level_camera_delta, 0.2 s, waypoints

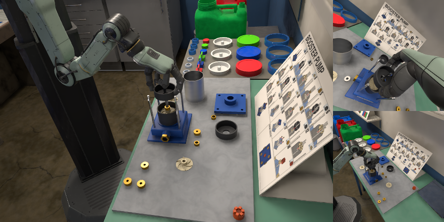R -76 542 832, -1 100 0, 96 1 -29, 73, tips 20 9 149, 31 102 150, 8 101 150, -13 52 68. Base. Camera 1548, -8 61 79, 99 13 0

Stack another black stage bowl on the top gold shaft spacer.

R500531500500500499486t501516499i499491500m500493499r500500500 B500500500
